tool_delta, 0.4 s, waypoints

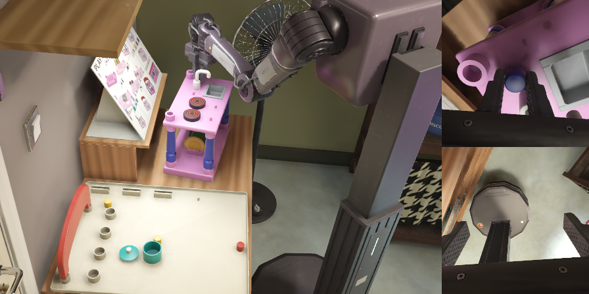R 405 775 1621, 0 100 0, 85 0 53, 110. L -10 981 1599, -1 100 0, 75 0 -66, 23. Base. Camera 1995, 4 63 77, 100 -7 0

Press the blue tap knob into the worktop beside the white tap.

R499500500500500500500 L500502517500500500489 B500500500
